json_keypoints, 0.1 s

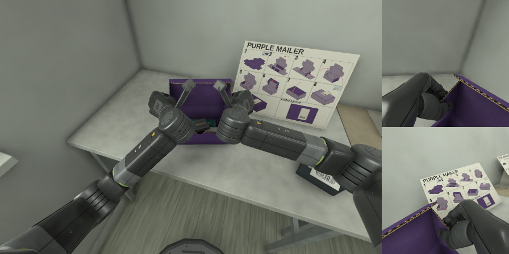R 598 -113 163, 78 28 -56, 47 -85 22, 0, tips 17 39 123, 20 55 127, 4 49 124, -13 47 122, -28 49 109. L 585 107 162, 80 -18 -57, -36 -91 -22, 0, tips 17 -41 124, 20 -56 127, 3 -50 126, -11 -45 120, -28 -49 110. Base. Head 3 44. Camera 109 4 544, 67 4 -75, 5 -100 0
{"right": {"points": [504.8, -146.4, 230.4, 593.7, -104.1, 161.0, 603.0, -121.2, 165.5], "thumb": [17.5, 39.5, 123.3], "index": [20.3, 55.2, 126.8], "middle": [4.3, 49.0, 124.5], "ring": [-12.6, 47.2, 121.8], "little": [-27.6, 49.3, 109.1]}, "left": {"points": [488.7, 129.2, 230.7, 581.1, 98.2, 160.0, 588.4, 116.3, 164.3], "thumb": [16.7, -41.1, 123.7], "index": [20.4, -56.4, 127.2], "middle": [3.5, -50.4, 125.6], "ring": [-11.4, -44.6, 119.6], "little": [-27.7, -48.7, 109.5]}, "base": [0.0, 0.0, 0.000], "head": [0.052, 0.768]}

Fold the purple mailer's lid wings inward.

{"right": {"points": [488.0, -142.3, 212.2, 581.3, -97.9, 150.4, 590.7, -114.8, 155.8], "thumb": [17.1, 67.4, 108.9], "index": [18.7, 28.7, 114.4], "middle": [4.8, 41.4, 120.4], "little": [-27.7, 49.2, 109.1]}, "left": {"points": [472.9, 122.7, 212.6, 570.1, 90.0, 149.5, 577.4, 108.1, 154.7], "thumb": [12.5, -69.9, 108.7], "index": [18.5, -27.8, 114.3], "middle": [3.8, -47.4, 124.2], "ring": [-11.4, -43.9, 119.2], "little": [-27.8, -48.6, 109.5]}, "base": [0.1, 0.1, 0.000]}
